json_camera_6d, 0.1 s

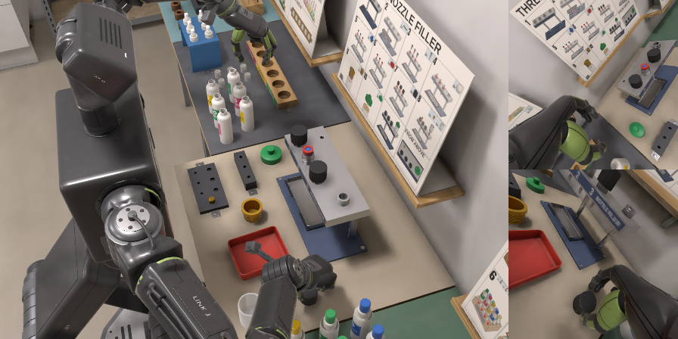R 126 268 1242, 5 67 74, 70 -55 46, 43, tips 15 18 124, 24 75 125, 7 76 126, -10 40 66, -21 39 60. L -2 -285 1389, 5 67 74, -100 -3 9, 46, tips 16 -16 124, 24 -77 126, 6 -77 125, -10 -40 66, -21 -39 60. Base. Camera 1151, -5 -67 -74
{"right": {"position": [0.126, 0.268, 1.242], "rotation": [-0.716, -0.490, 0.497, 0.696, -0.552, 0.459], "gripper": 0.043, "thumb": [0.015, 0.018, 0.124], "index": [0.024, 0.075, 0.125], "middle": [0.007, 0.076, 0.126], "ring": [-0.010, 0.040, 0.066], "little": [-0.021, 0.039, 0.060]}, "left": {"position": [-0.002, -0.285, 1.389], "rotation": [-0.081, 0.739, -0.669, -0.996, -0.028, 0.089], "gripper": 0.046, "thumb": [0.016, -0.016, 0.124], "index": [0.024, -0.077, 0.126], "middle": [0.006, -0.077, 0.125], "ring": [-0.010, -0.040, 0.066], "little": [-0.021, -0.039, 0.060]}, "base": [0.000, 0.000, 0.000]}

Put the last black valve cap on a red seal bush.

{"right": {"position": [0.126, 0.276, 1.250], "rotation": [-0.717, -0.489, 0.497, 0.696, -0.554, 0.458], "gripper": 0.034, "thumb": [0.015, 0.022, 0.124], "index": [0.024, 0.070, 0.125], "middle": [0.007, 0.070, 0.126], "ring": [-0.010, 0.040, 0.066], "little": [-0.021, 0.039, 0.060]}, "left": {"position": [-0.002, -0.285, 1.389], "rotation": [-0.081, 0.739, -0.669, -0.996, -0.028, 0.089], "gripper": 0.046, "thumb": [0.016, -0.016, 0.124], "index": [0.024, -0.077, 0.126], "middle": [0.006, -0.077, 0.125], "ring": [-0.010, -0.040, 0.066], "little": [-0.022, -0.039, 0.060]}, "base": [0.000, 0.000, 0.000]}
